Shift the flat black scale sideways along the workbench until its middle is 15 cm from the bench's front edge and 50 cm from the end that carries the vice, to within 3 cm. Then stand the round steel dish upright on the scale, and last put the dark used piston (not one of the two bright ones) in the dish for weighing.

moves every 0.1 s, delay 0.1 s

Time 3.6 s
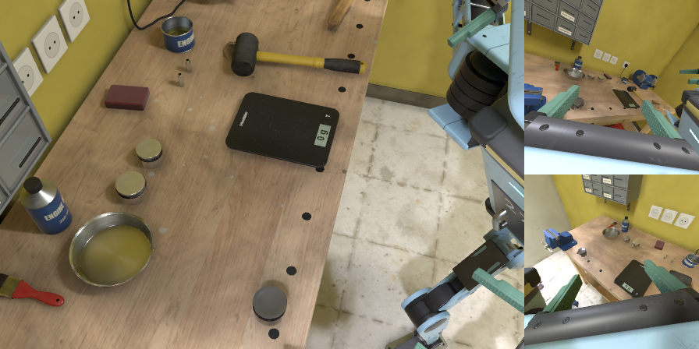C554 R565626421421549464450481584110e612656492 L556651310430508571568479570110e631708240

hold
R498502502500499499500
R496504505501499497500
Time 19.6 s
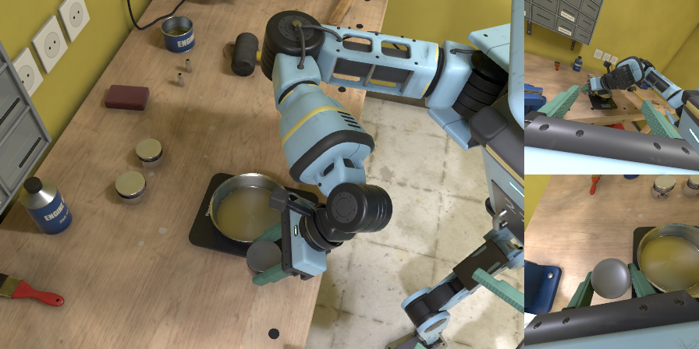C554 R496690352433574503505500600057e514643428 L556651310430508571568479570110e631708241

R493503551500510500500e512505543
R494504546501509500500e513506538
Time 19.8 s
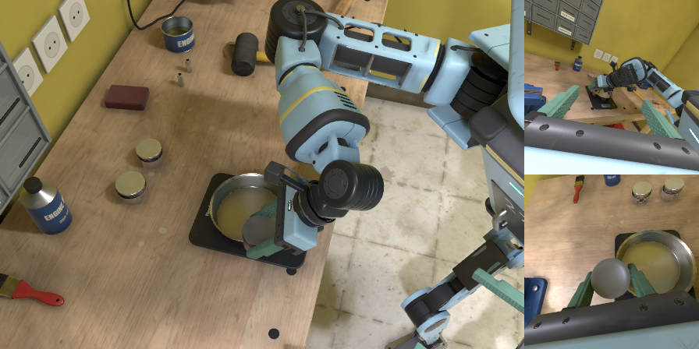C554 R494690364434574508512501599057e517644437 L556651310430508571568479570110e631708241

R494503539501507500500e512505532
R496502527500505500500
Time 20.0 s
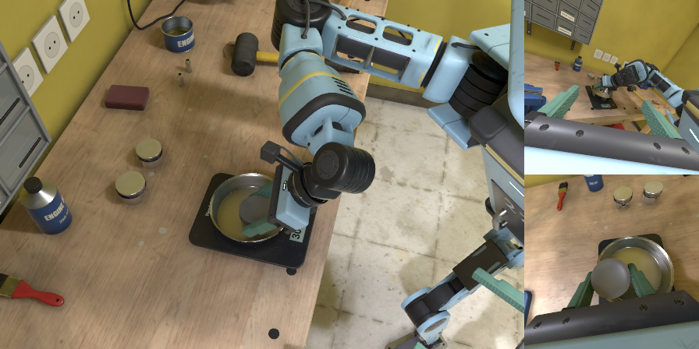C554 R493691373434574512518500598057e520645445 L556651310430508571568479570110e631708241

R498501516500503500500
R499500507
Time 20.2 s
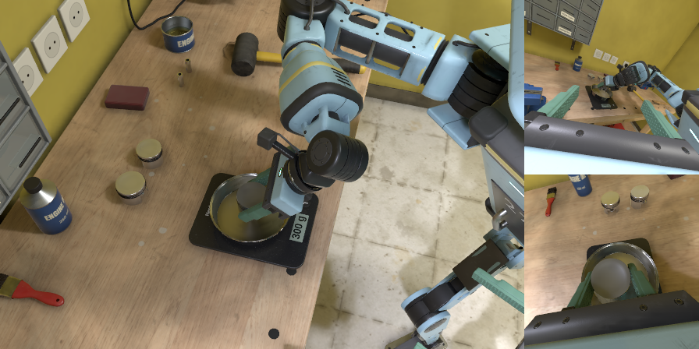C554 R492692379435574514522500598057e521646448 L556651310430508571568479570110e631708241

hold
R500500500
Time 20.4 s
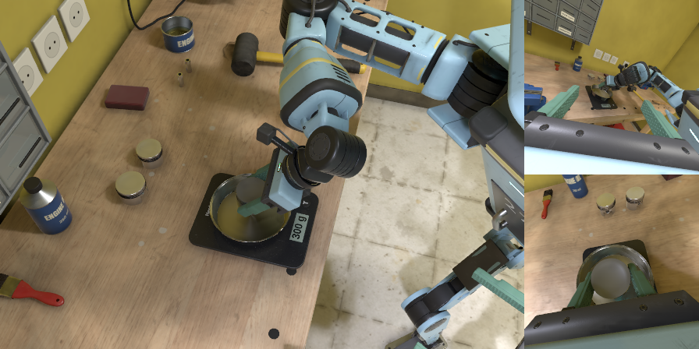C554 R492692380435574515522500598057e521646449 L556651310430508571568479570110e631708241

hold
R500501500
R498505499
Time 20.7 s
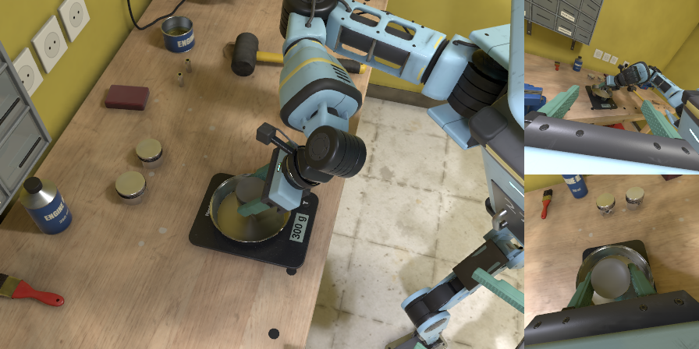C554 R492692380435574515522500598057e521646449 L556651310430508571568479570110e631708241

R495510499
R496517499
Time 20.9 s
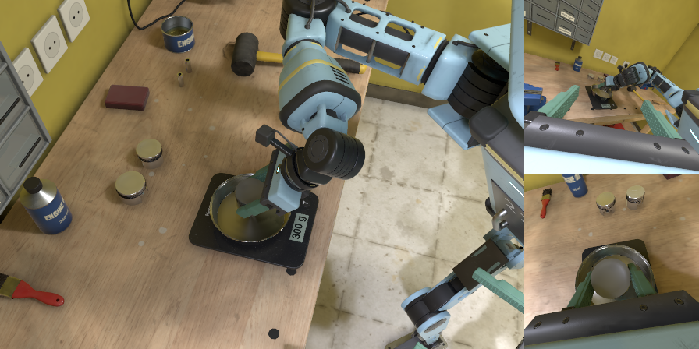C554 R491694380435574515522500598057e521647449 L556651310430508571568479570110e631708241

R499521499
R500517500
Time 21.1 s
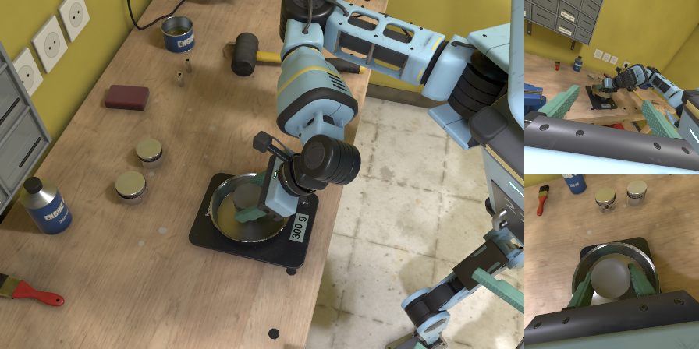C554 R490699379435574515522500598057e521649448 L556651310430508571568479570110e631708241

R500511500
hold
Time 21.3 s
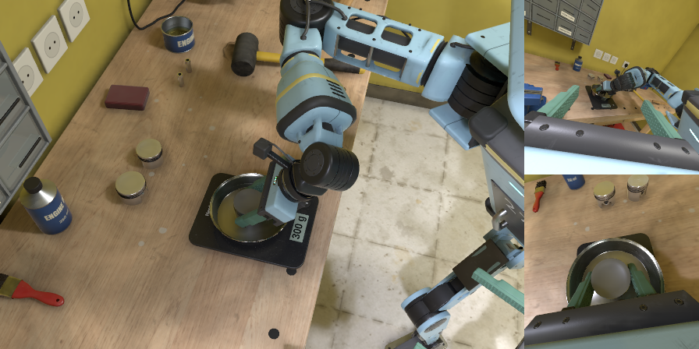C554 R490701379434574515522500598057e521650448 L556651310430508571568479570110e631708241

R501502500
hold
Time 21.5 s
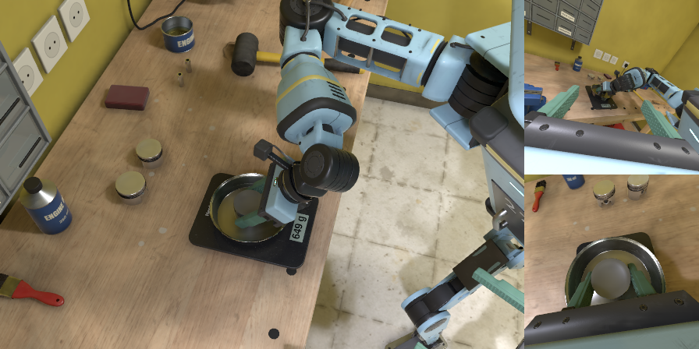C554 R490701379434574515522500598057e521650448 L556651310430508571568479570110e631708241

hold
R500500500500500500500
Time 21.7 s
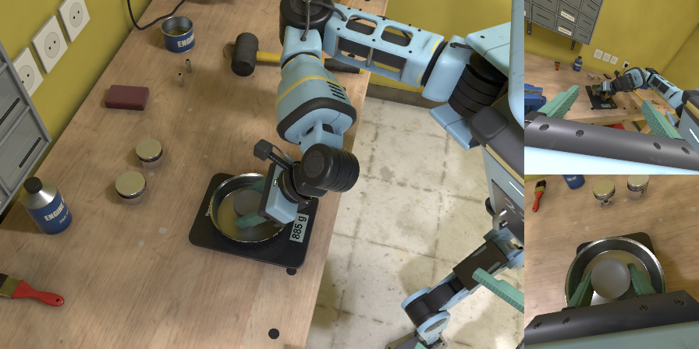C554 R490701379434574515522500598057e521650448 L556651310430508571568479570110e631708241

hold
hold
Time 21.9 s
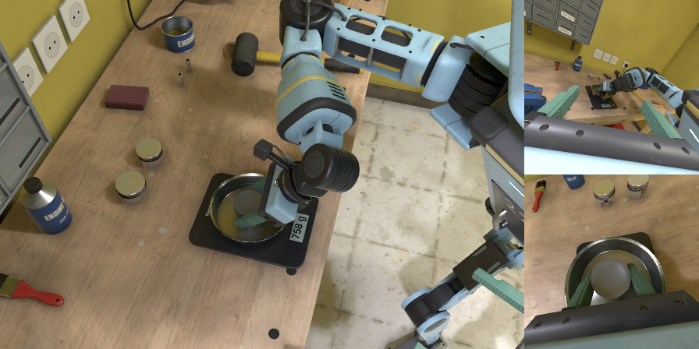C554 R490701379434574515522500598057e521650448 L556651310430508571568479570110e631708241

hold
R500500500500500500515
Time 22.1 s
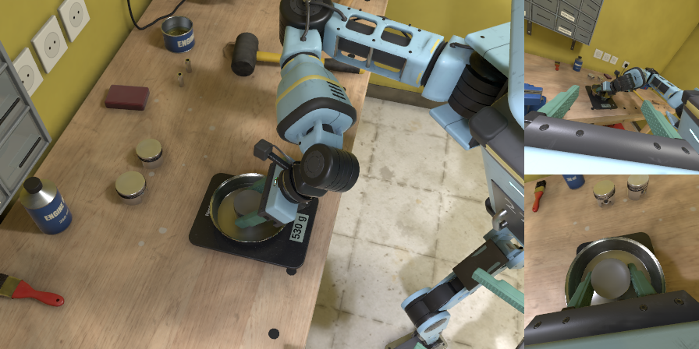C554 R490701379434574515522500598057e521650448 L556651310430508571568479570110e631708241

hold
hold
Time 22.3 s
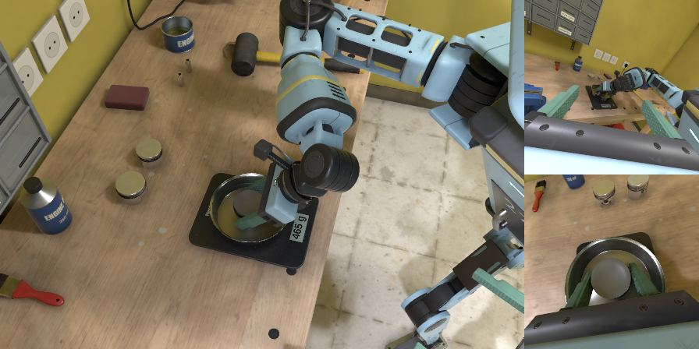C554 R490701379434574515522500598072e521650448 L556651310430508571568479570110e631708241

hold
R501498500
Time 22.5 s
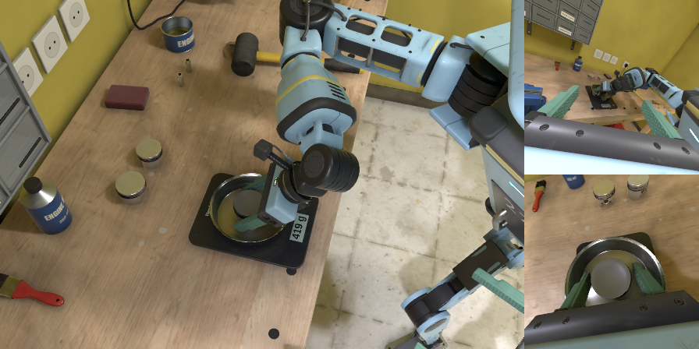C554 R490701379434574515522500598072e521650448 L556651310430508571568479570110e631708241

R502494500
R505487499
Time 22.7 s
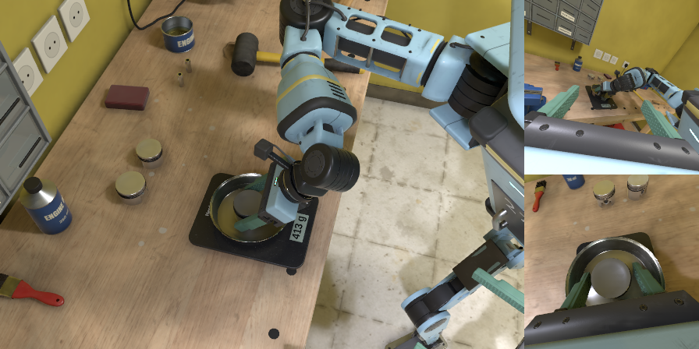C554 R491700379434574515522500598072e521650448 L556651310430508571568479570110e631708241

R508478498
R511468497501500501518
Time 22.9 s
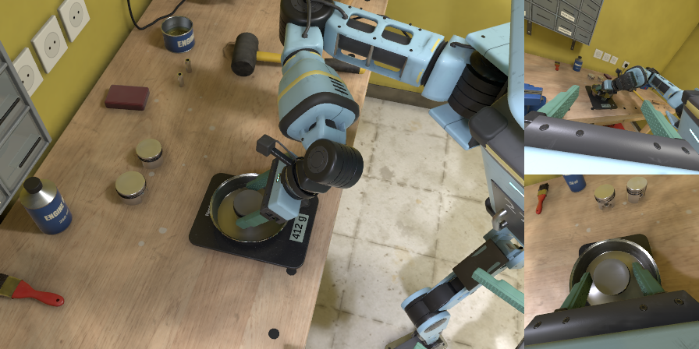C554 R493696379434574515522500598072e521648448 L556651310430508571568479570110e631708241

R512459497502500504500
R512456497502500507530e499477491
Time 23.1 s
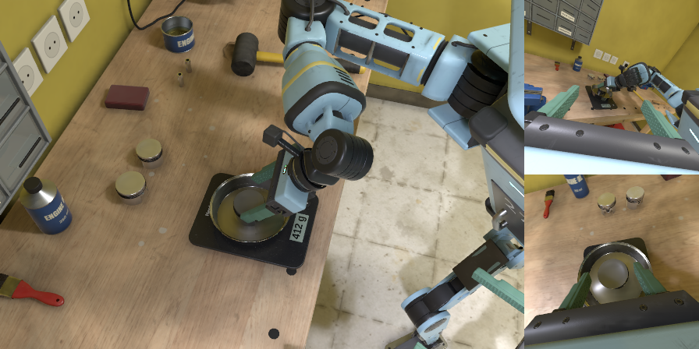C554 R495687378432572515522500598089e520645446 L556651310430508571568479570110e631708241

R511459497502500507500e501469490
R509465498502500506507e503469492
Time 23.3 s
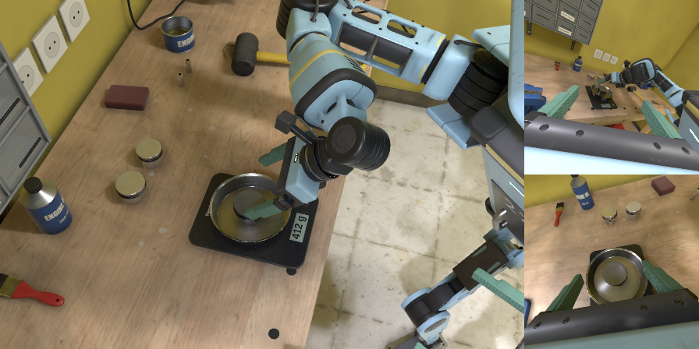C554 R498677378428568516522500598105e521638445 L556651310430508571568479570110e631708241

R506476498501500504500e504475495
R503486499500501502500e503484498
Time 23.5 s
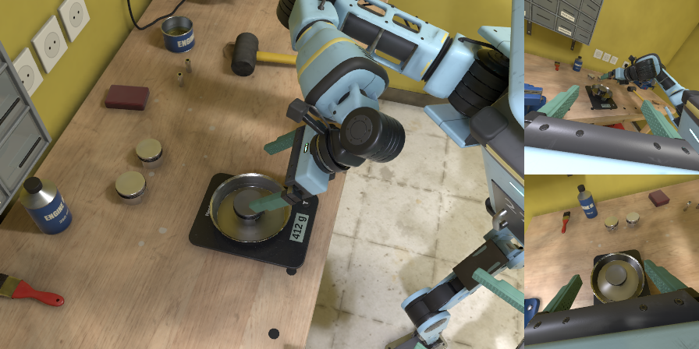C554 R500671377426565517522500598110e522633443 L556651310430508571568479570110e631708241

Re501494498
R500499500
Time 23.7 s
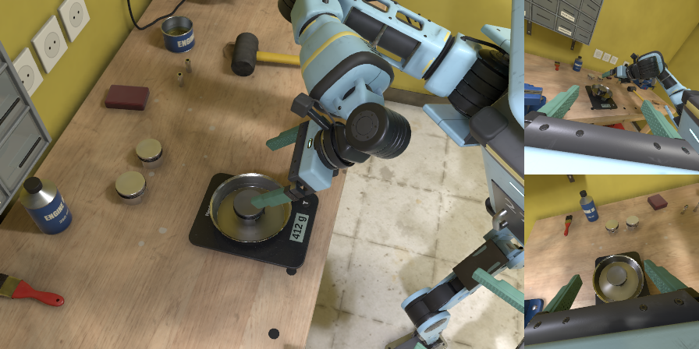C554 R500670377426565517522500597110e522631443 L556651310430508571568479570110e631708241

hold
hold
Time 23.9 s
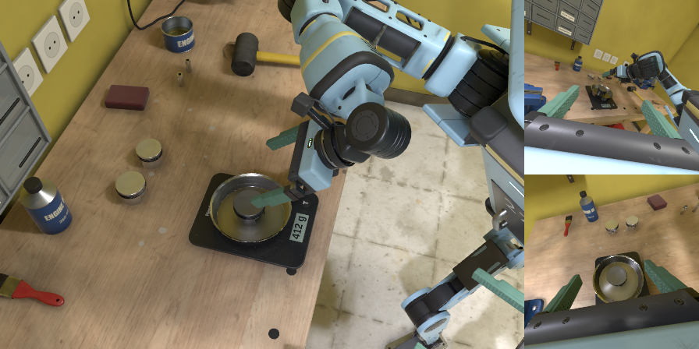C554 R500670377426565517523500597110e522631443 L556651310430508571568479570110e631708241

hold
hold
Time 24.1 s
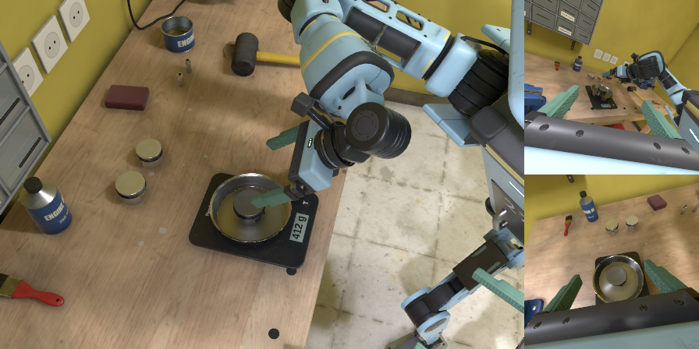C554 R500670377426565517523500597110e522631443 L556651310430508571568479570110e631708241

hold
hold
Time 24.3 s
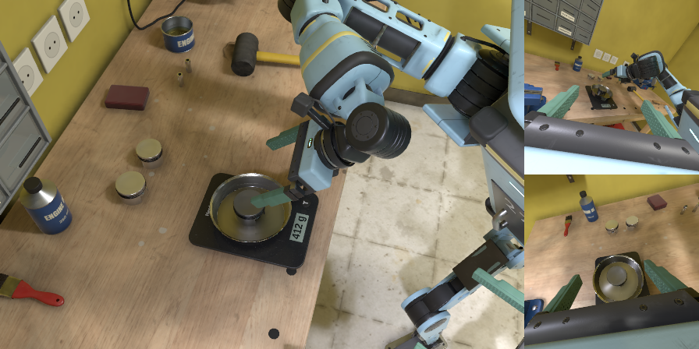C554 R500670377426565517523500597110e522631443 L556651310430508571568479570110e631708241

hold
hold
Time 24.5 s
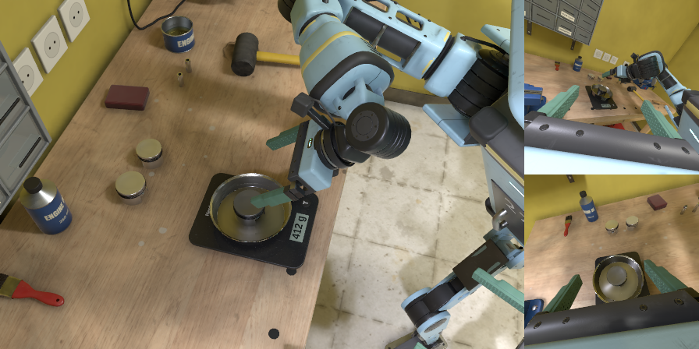C554 R500670377426565517523500597110e522631443 L556651310430508571568479570110e631708241

done
